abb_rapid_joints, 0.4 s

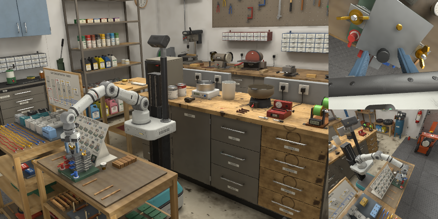R joints -8 57 56 0 69 156, 741 101 172, -1 -1 -100, -54 84 0, 56. Torso joints 473. Base. Camera 1620 1737 954, -70 -65 -29, -67 74 -5
MoveAbsJ [-8.2,56.9,56.1,-0.1,68.5,155.9], vmax, fine, tool0;
g_MoveTo 56.4;
Set_torso [472.7];
Set_base [0.0,0.0,0.0];

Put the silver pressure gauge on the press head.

MoveAbsJ [-9.3,47.5,69.4,-0.1,64.5,155.2], vmax, fine, tool0;
Set_base [-0.1,0.0,0.0];
